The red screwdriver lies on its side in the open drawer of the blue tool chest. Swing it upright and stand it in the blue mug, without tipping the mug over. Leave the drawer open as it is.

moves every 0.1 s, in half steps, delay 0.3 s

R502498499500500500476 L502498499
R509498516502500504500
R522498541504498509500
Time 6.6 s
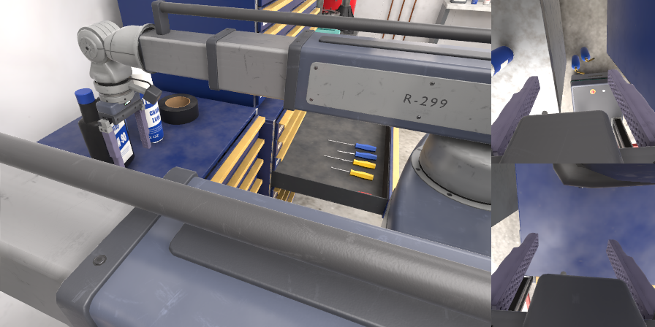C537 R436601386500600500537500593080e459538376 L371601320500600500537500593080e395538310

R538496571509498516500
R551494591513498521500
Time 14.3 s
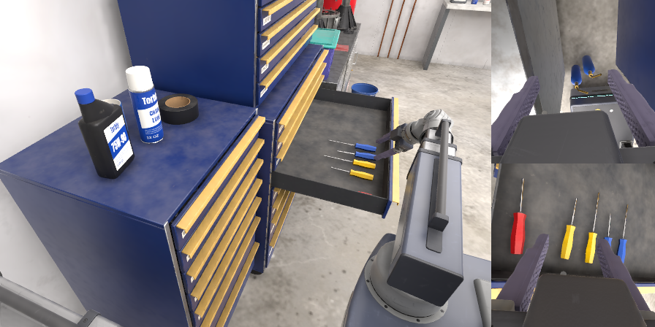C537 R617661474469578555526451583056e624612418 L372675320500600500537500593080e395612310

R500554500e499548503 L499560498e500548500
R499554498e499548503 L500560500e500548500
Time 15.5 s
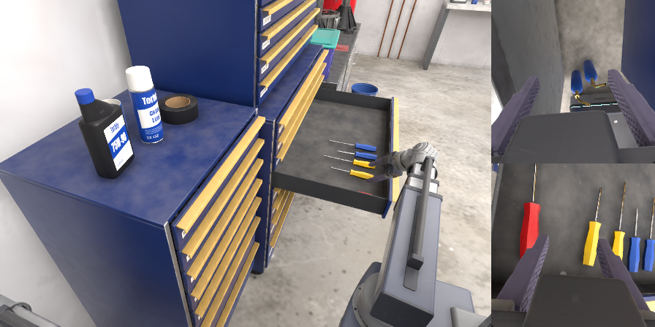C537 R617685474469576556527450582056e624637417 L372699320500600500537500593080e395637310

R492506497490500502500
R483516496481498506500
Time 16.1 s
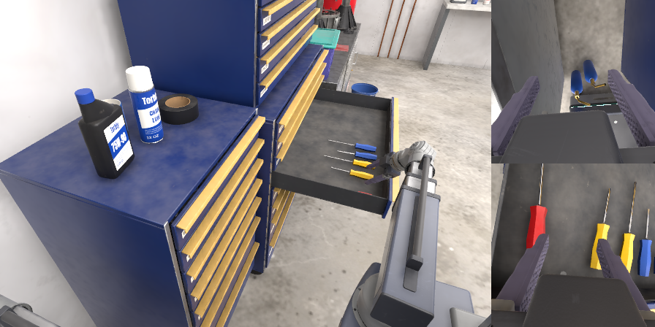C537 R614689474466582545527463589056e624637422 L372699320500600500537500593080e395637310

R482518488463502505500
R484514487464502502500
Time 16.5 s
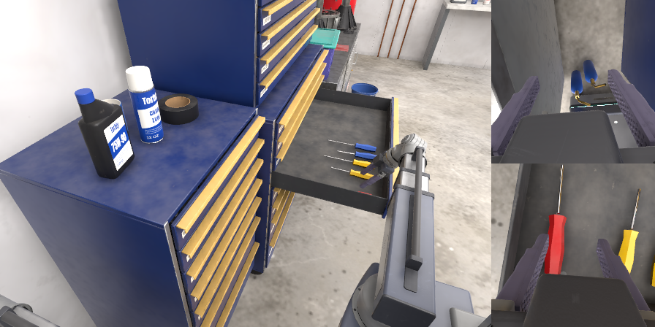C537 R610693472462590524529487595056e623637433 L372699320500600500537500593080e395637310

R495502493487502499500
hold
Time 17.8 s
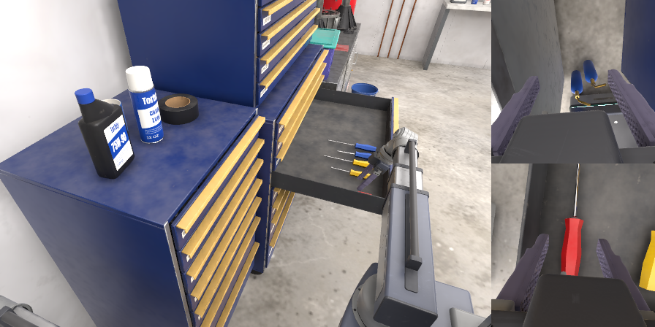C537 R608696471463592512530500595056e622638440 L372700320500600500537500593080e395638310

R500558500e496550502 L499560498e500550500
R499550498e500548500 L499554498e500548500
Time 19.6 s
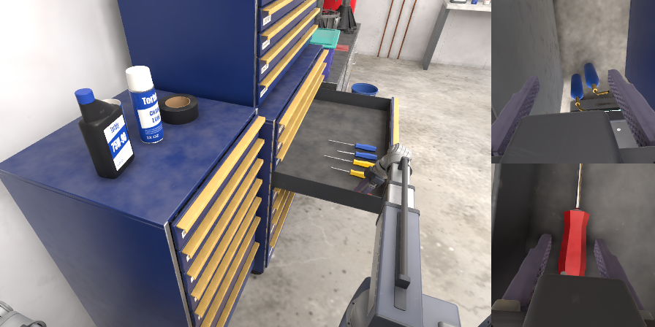C537 R608711471463592512530500595041e622653440 L372716320500600500537500593080e395653310

R498496501503500501500
R490492508506498504500
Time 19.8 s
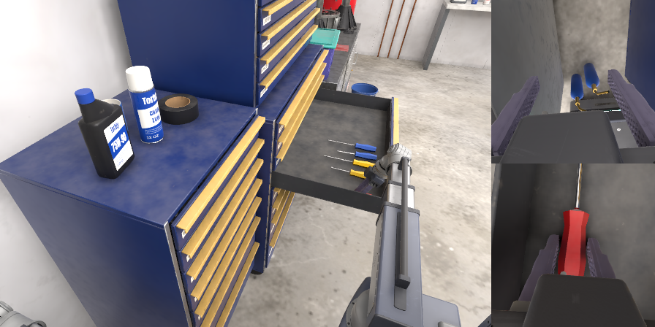C537 R608711471463592512530500595031e622653440 L372716320500600500537500593080e395653310

R482488519510498509500
R471480529516498513500
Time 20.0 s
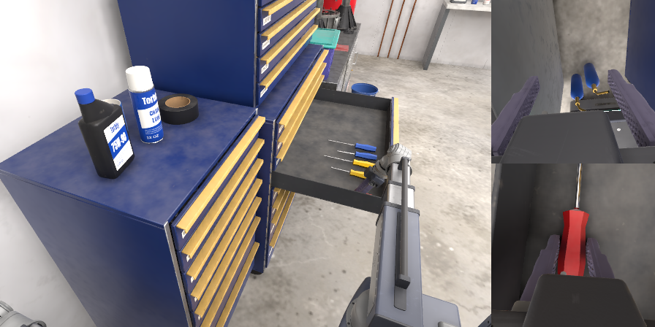C537 R608711471463592512530500595031e622653440 L372716320500600500537500593080e395653310

R465472536520498517500
R462466538524498520500
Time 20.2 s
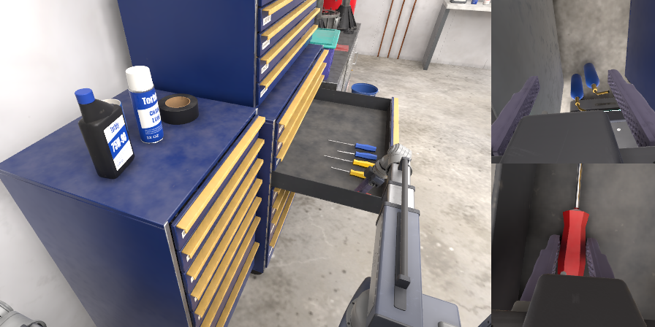C537 R607710472461591514530498595030e622653440 L372716320500600500537500593080e395653310

R465464536524498520500
R470466532520498517500
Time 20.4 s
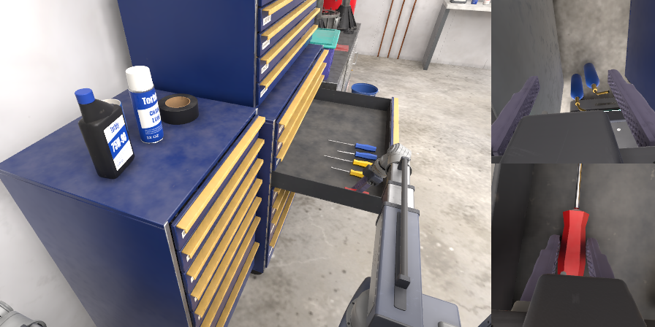C537 R604708475457588518529494595030e622653440 L372716320500600500537500593080e395653310

R478472525516498513500
R487482514509500507500
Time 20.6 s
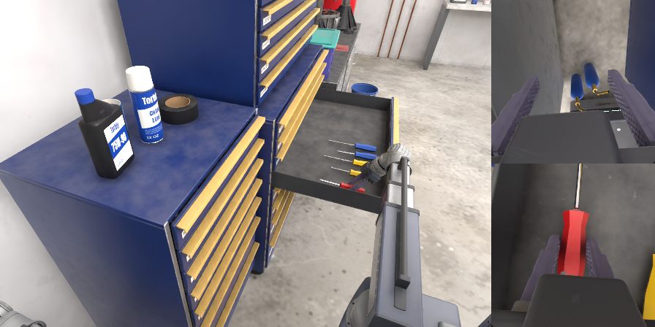C537 R600705479450583525529489595030e622653440 L372716320500600500537500593080e395653310

hold
hold
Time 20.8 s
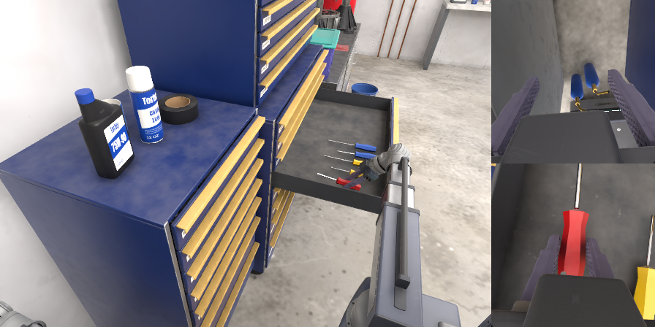C537 R598702482446579530529485594030e622653440 L372716320500600500537500593080e395653310

hold
hold
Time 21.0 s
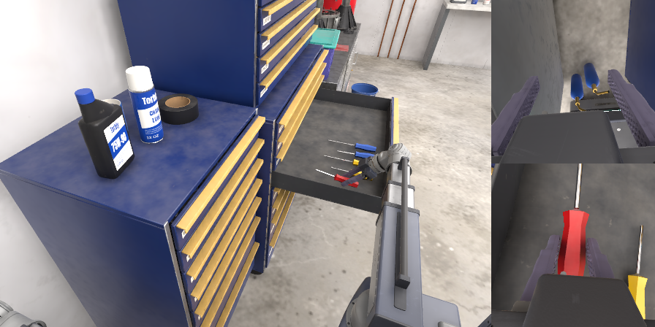C537 R597701483444577532530482594030e622653440 L372716320500600500537500593080e395653310

R501494497 L500496500
R501486497e502490499 L500488500e500490500
R499478498e502482499 L499480498e500482500
R500470500e501474502 L499472498e500474500
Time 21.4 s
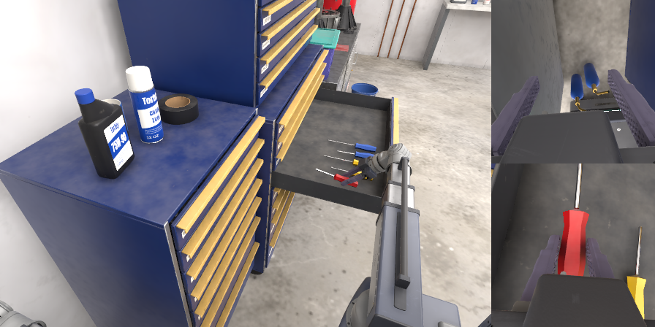C537 R597701483444577532530482594030e622653440 L372716320500600500537500593080e395653310

R500462500e501466502 L499466498e500466500
R499454498e500458500 L499458498e500458500
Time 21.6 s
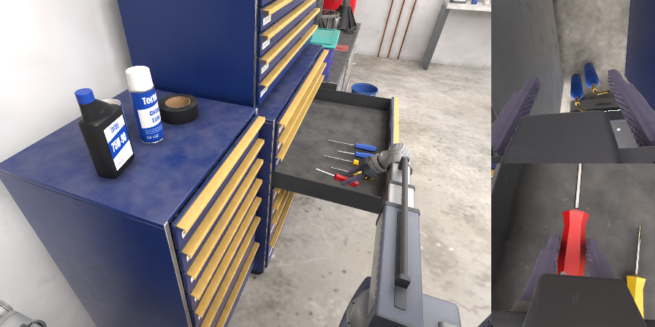C537 R597700483444577532530483594030e622651440 L372714320500600500537500593080e395651310

R499448498e502454499 L499450498e500454500
R499442498e504452498 L499444498e500452500
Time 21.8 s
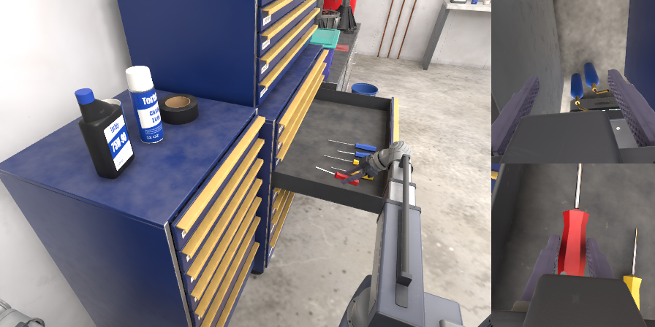C537 R597696483444577532530483594030e622648440 L372711320500600500537500593080e395648310

R500436500e506450498 L500438500e500450500
R499436498e506452498 L500436500e500452500
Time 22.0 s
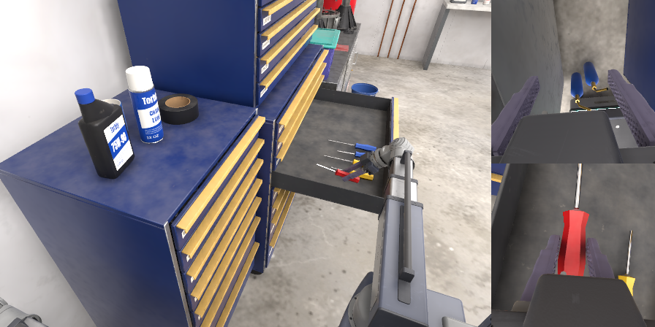C537 R597693483444576532530483594030e622644440 L372707320500600500537500593080e395644310

R499436498e504452498 L500436500e500452500
R499440498e502452499 L499438498e500452500
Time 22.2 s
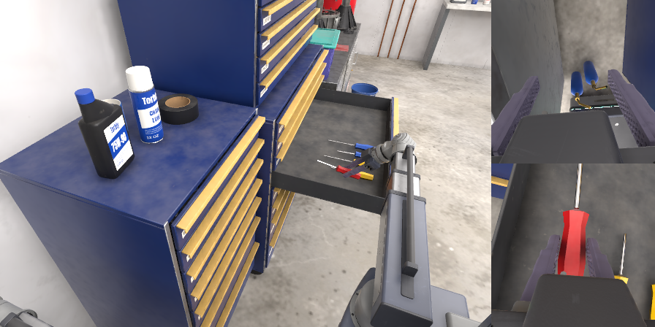C537 R597688483444576532530482594030e622638440 L372702320500600500537500593080e395638310

R499440498e502452499 L499436498e500452500
R499442498e500452500 L499438498e500452500
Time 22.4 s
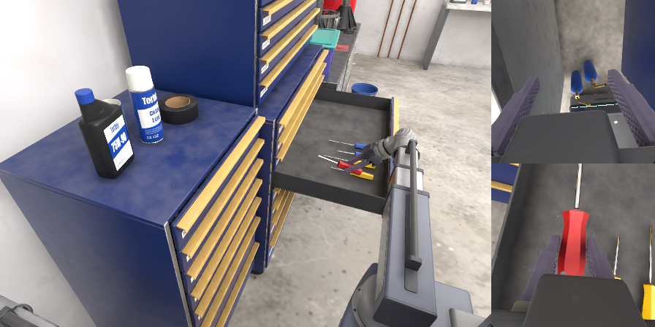C537 R597682483443575533530482594030e623633439 L372697320500600500537500593080e395633310

R499442498e500452500 L499438498e500452500
R499442498e501452502 L499438498e500452500
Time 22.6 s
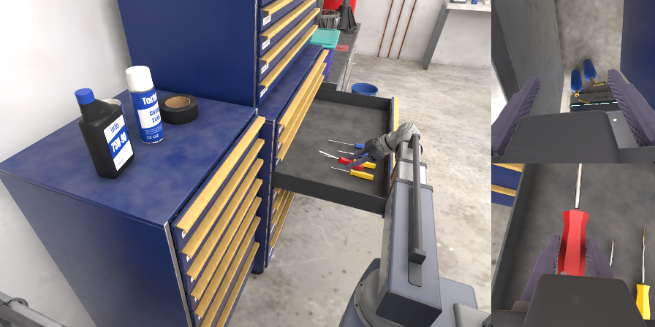C537 R597677483443575533530482594030e623628439 L372692320500600500537500593080e395628310

R500440500e503452501 L499436498e500452500
R499440498e503452501 L499436498e500452500
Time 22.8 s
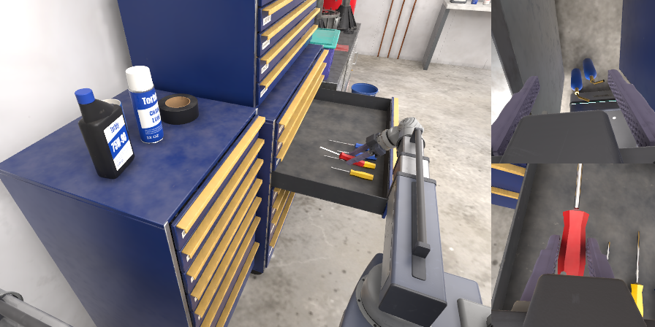C537 R597672483443575533530482594030e623623439 L372687320500600500537500593080e395623310

R499440498e502452499 L499436498e500452500
R499440498e502452499 L500436500e500452500
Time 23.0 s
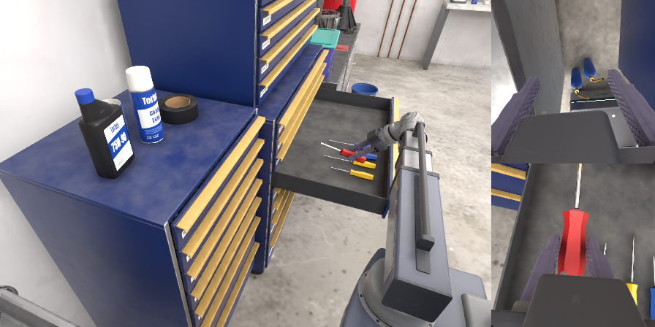C537 R597667483443575533530482594030e623618439 L372682320500600500537500593080e395618310

R500440500e503452501 L500436500e500452500
R499442498e501452502 L500438500e500452500
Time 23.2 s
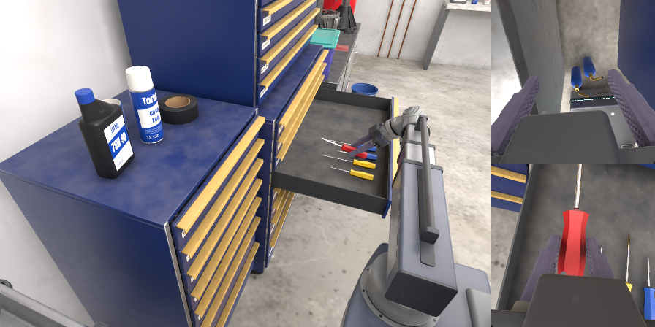C537 R597662483443575533530482594030e623613439 L372677320500600500537500593080e395613310

R499442498e500452500 L499438498e500452500
R499442498e500452500 L499436498e500452500
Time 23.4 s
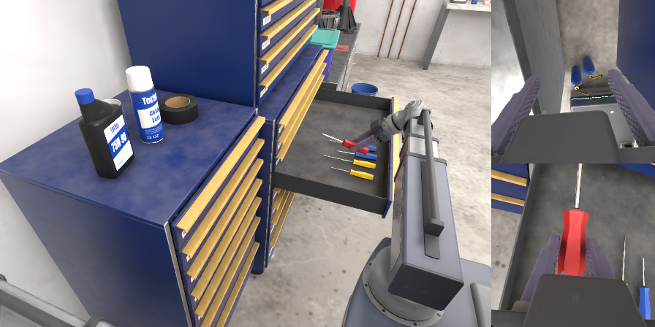C537 R597657483443575533530482594030e623608439 L372672320500600500537500593080e395608310

R499442498e503452501 L499438498e500452500
R499440498e502452499 L499438498e500452500
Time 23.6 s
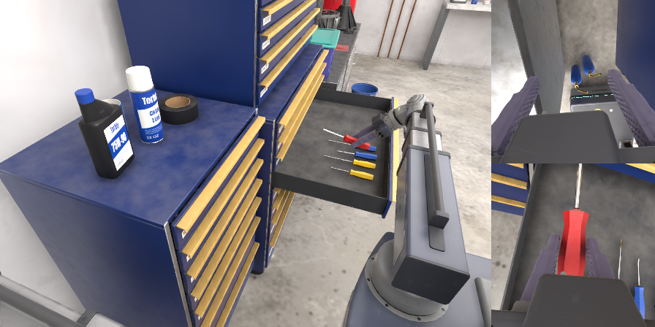C537 R597651483443575533530482594030e623603439 L372666320500600500537500593080e395603310

R499442498e502452499 L499438498e500452500
R499440498e502452499 L499436498e500452500
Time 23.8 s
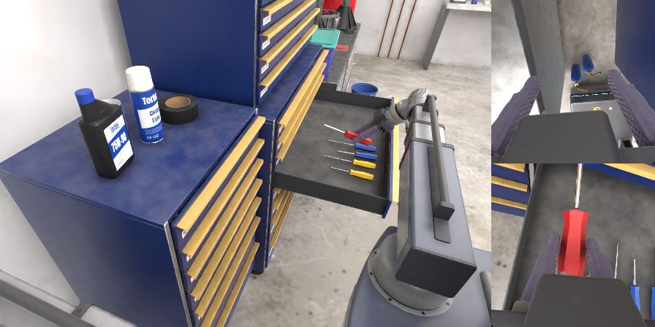C537 R597647483443575533530482594030e623598439 L372662320500600500537500593080e395598310

R499442498e502452499 L499438498e500452500
R499440498e502452499 L499436498e500452500
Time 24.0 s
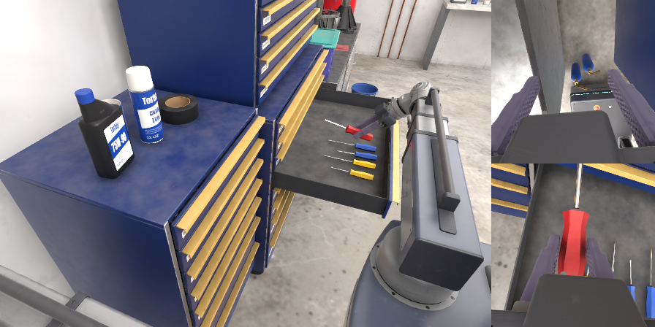C537 R597642483443575533530482594030e623593439 L372657320500600500537500593080e395593310

R499440498e503452501 L499436498e500452500
R499440498e503452501 L499436498e500452500
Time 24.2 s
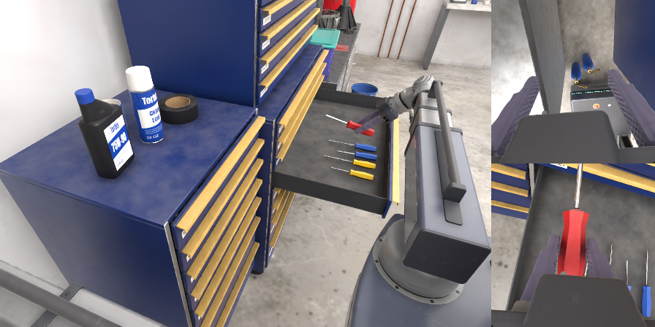C537 R597637483443575533530482594030e623588439 L372652320500600500537500593080e395588310

R499440498e503452501 L499436498e500452500
R499442498e501452502 L499438498e500452500
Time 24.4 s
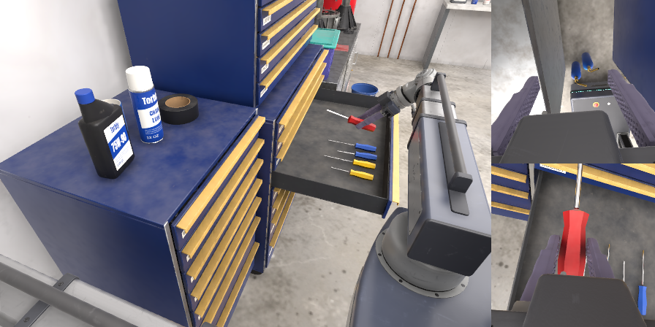C537 R597632483443575533530482594030e623583439 L372647320500600500537500593080e395583310

R499442498e501452502 L499438498e500452500
R499442498e501452502 L499438498e500452500
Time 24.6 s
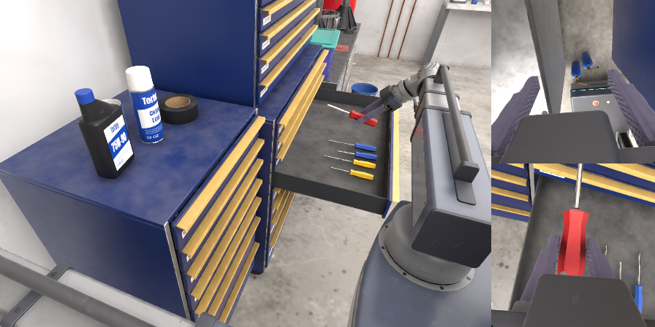C537 R597627483443575533530482594030e623578439 L372642320500600500537500593080e395578310

R499446498e501452502 L499442498e500452500
R499450498e497452503 L499448498e500452500
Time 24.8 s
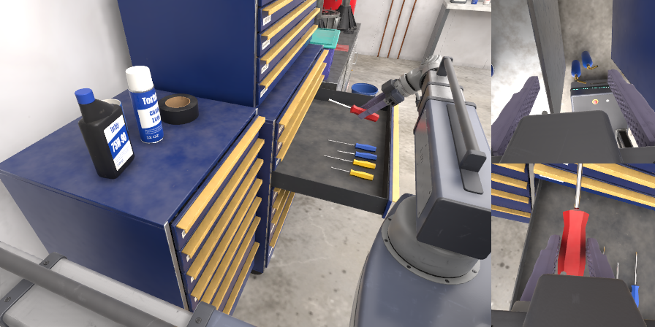C537 R597621483443575533530482594030e622573439 L372636320500600500537500593080e395573310

R500458500e497458503 L499456498e500458500
R500468500e499468503 L500468500e500468500
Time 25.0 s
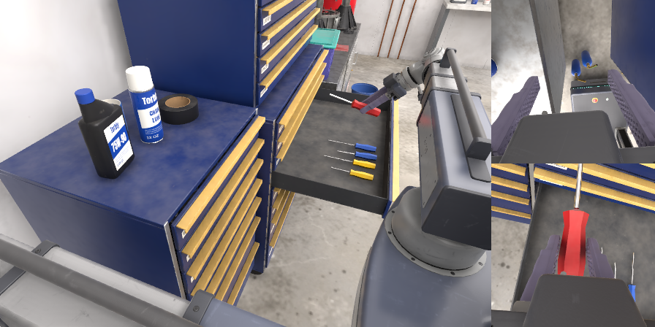C537 R597617483443575533530482594030e622568439 L372632320500600500537500593080e395568310

R499480498e501482502 L500482500e500482500
R499488498e500492500 L500490500e500492500
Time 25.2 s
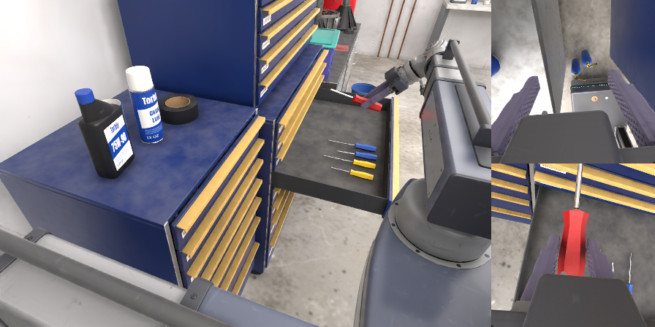C537 R597613483444576532530482594030e622564440 L372627320500600500537500593080e395564310

L499496498
R499496498
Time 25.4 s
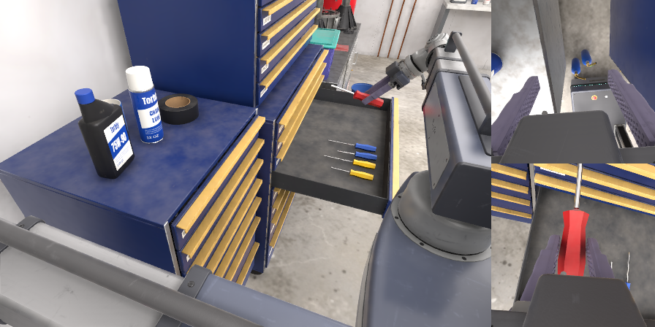C537 R597610483444577532530483594030e622562440 L372625320500600500537500593080e395562310

hold
hold
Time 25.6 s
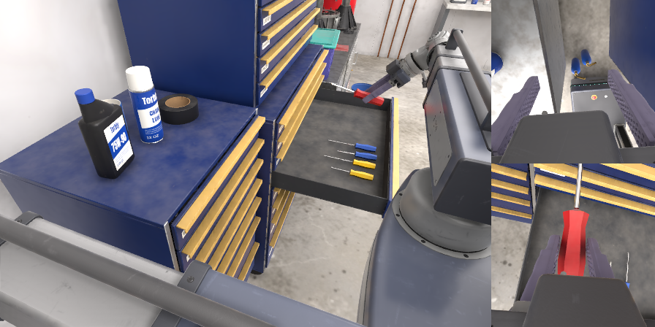C537 R597609483444577532530483594030e622561440 L372624320500600500537500593080e395561310

R469492487491502510500
R433486474478506520500
R395478457465508530500
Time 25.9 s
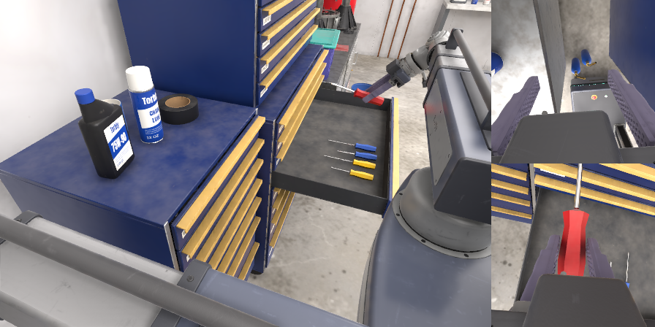C537 R596609483444577532530483594030e622561440 L372624320500600500537500593080e395561310

R375472446456508534500
R370466439449508534500
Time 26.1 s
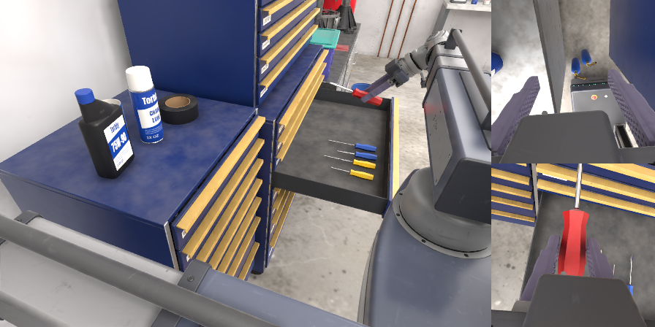C537 R589608480439574526533494594030e619561440 L372624320500600500537500593080e395561310

R369460436447508533500
R371456435444508532500
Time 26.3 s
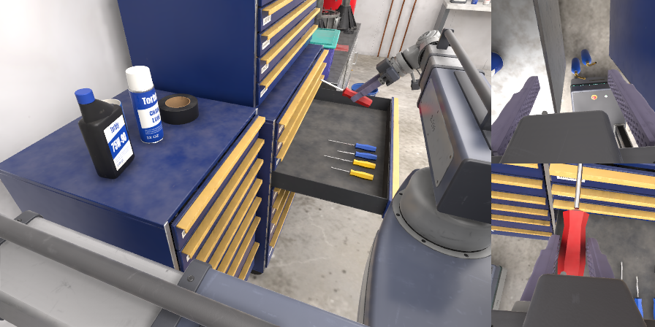C537 R579606476433571519535508593030e613561440 L372624320500600500537500593080e395561310

R371452435443508528500
R375450440441510525500
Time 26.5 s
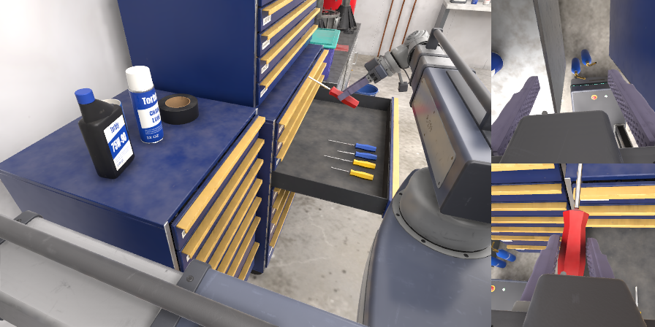C537 R566603470426566509536529589030e606561440 L372624320500600500537500593080e395561310

R372446443440510523500
R371444452442512522500
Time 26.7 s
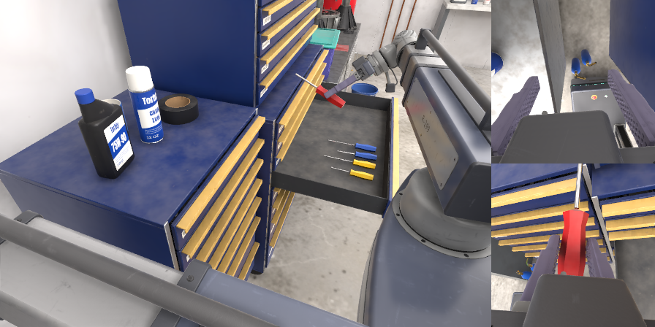C537 R550598462418558496534553577030e599561440 L372624320500600500537500593080e395561310

R369440462442512522500
R369438473442516522500
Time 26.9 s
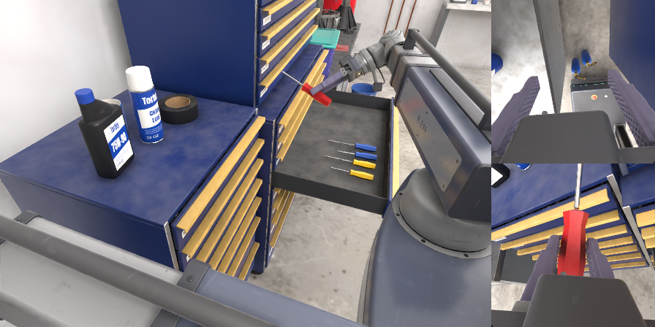C537 R541594458415552490533566567030e591561439 L372624320500600500537500593080e395561310

R369434481442518522500
R370432490442520522500
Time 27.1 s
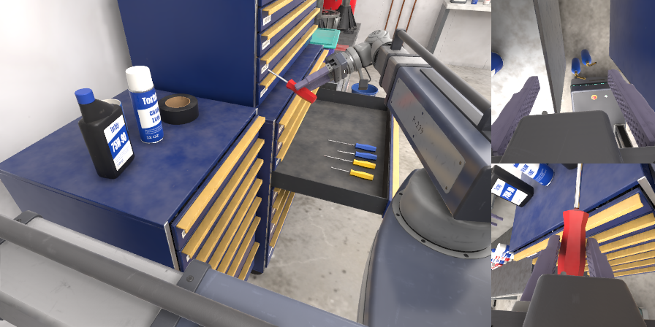C537 R528589454412544484530580551030e582561438 L372624320500600500537500593080e395561310

R373432497442520522500
R373430503439520521500
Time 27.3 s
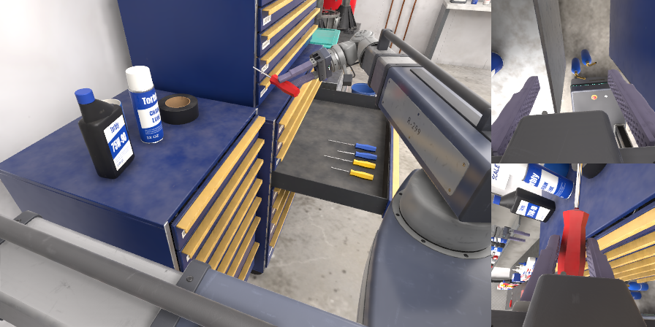C537 R515583451408534481527591532030e573561438 L372624320500600500537500593080e395561310

R379432507439518521500
R385434509439516521500
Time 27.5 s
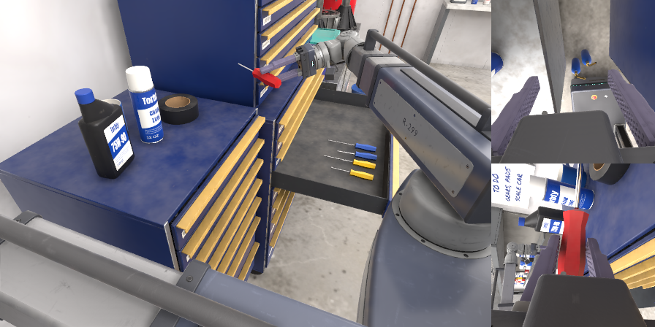C537 R499575451404522482521598507030e565561437 L372624320500600500537500593080e395561310

R388436512439514519500
R392442513436512518500
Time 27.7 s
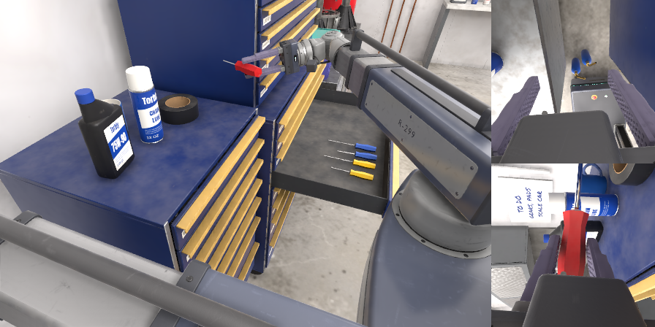C537 R490571451403515483516598490030e556561437 L372624320500600500537500593080e395561310

R393448514435508516500
R392454513434502513500
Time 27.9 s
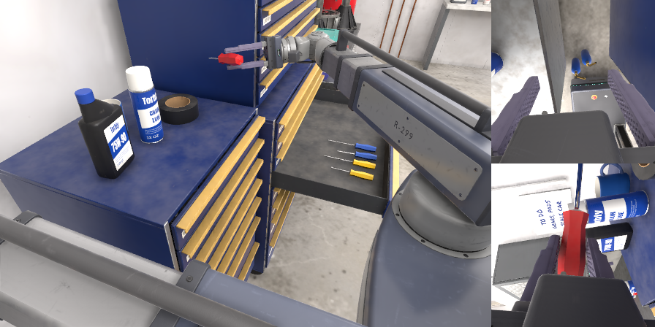C537 R479565452401505485509595469030e547561436 L372624320500600500537500593080e395561310

R389462510435496510500
R385472505435490506500
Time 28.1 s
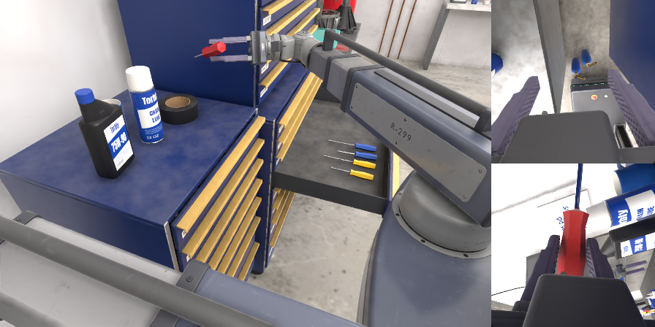C537 R468560453401497488504586449030e539561436 L372624320500600500537500593080e395561310

R381480500437484500500
R376492494440476492500
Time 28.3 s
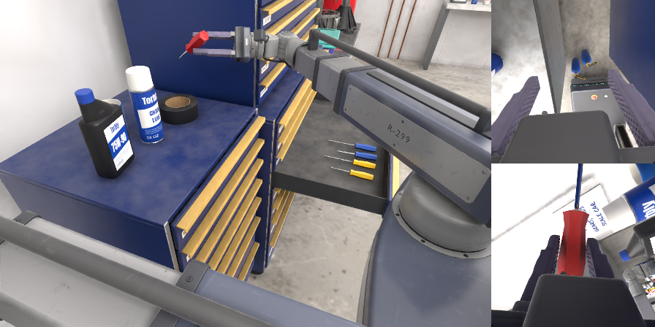C537 R454556454401490488502568427030e529561438 L372624320500600500537500593080e395561310

R374502488444468486500
R376514483451464482500
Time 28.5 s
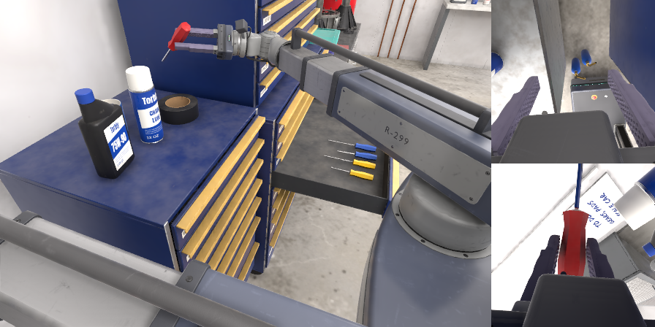C537 R446554454402489485506556417030e519561441 L372624320500600500537500593080e395561310

R380522479457460475500
R399526477465462473500
